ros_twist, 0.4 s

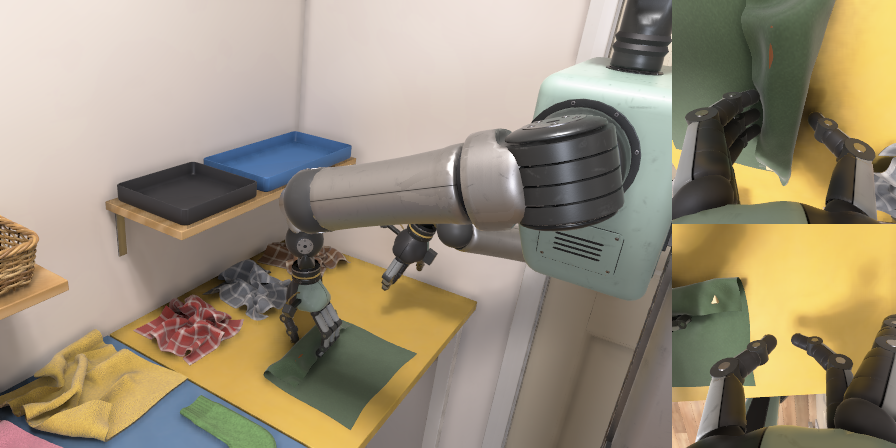R 449 -208 904, 34 0 -94, 0 -100 0, 16, tips 0 -18 145, 23 103 129, 0 16 146, -23 103 129. L 523 3 823, -12 -1 -99, 99 9 -12, 56, tips 0 38 145, 23 -36 147, 0 -36 147, -23 -35 147. Base. Camera -24 854 1549, 47 -79 -41, -84 -54 8

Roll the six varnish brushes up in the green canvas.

right_twist: {linear: {x: 0.000, y: 0.000, z: 0.000}, angular: {x: 0.00, y: 0.00, z: 0.00}}
right_gripper: {position: 0.016}
right_thumb: {thumb_x: 0.000, thumb_y: 0.000, thumb_z: 0.000}
right_index: {index_x: 0.000, index_y: 0.000, index_z: 0.000}
right_middle: {middle_x: 0.000, middle_y: 0.000, middle_z: 0.000}
right_ring: {ring_x: 0.000, ring_y: 0.000, ring_z: 0.000}
left_twist: {linear: {x: -0.004, y: -0.001, z: 0.001}, angular: {x: 0.00, y: 0.00, z: 0.00}}
left_gripper: {position: 0.042}
left_thumb: {thumb_x: 0.000, thumb_y: -0.017, thumb_z: 0.000}
left_index: {index_x: 0.000, index_y: 0.016, index_z: 0.000}
left_middle: {middle_x: 0.000, middle_y: 0.016, middle_z: 0.000}
left_ring: {ring_x: 0.000, ring_y: 0.016, ring_z: 0.000}
cmd_vel: {linear: {x: 0.000, y: 0.000}, angular: {z: 0.000}}
